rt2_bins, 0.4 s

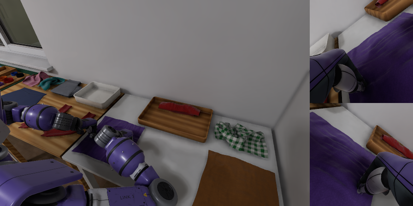R 477 -100 795, 2 0 -100, 100 -1 2, 0, tips 12 44 125, 18 51 125, 6 44 64, -10 42 56. L 474 98 796, 2 0 -100, -100 0 -2, 0, tips 11 -41 125, 17 -48 124, 6 -45 63, -10 -42 56. Base. Camera 71 -467 1468, 72 34 -61, 41 -91 -3

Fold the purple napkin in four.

0 129 128 130 128 128 128 255 126 106 134 125 149 136 128 129 131 128 128 132 129 128 130 128 129 128 255 127 150 134 124 106 136 128 129 133 128 129 132 128 128 128
